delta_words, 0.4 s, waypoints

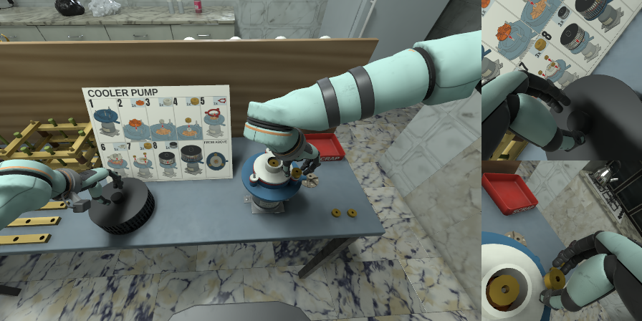R 138 373 289, 0 100 1, 96 0 26, 31, tips 13 17 105, 20 61 106, 5 61 105. L -340 454 274, 1 100 0, -12 0 -99, 36, tips 13 -15 105, 20 -63 106, 5 -63 105. Base. Head -2 41. Camera 553, 1 76 65, 100 -1 0

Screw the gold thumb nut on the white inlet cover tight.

R right 0 ccw 50 open 1t500500500i500500500m500500500 L right 0 tipaway 0t500500500i500500500m500499500 B500500500
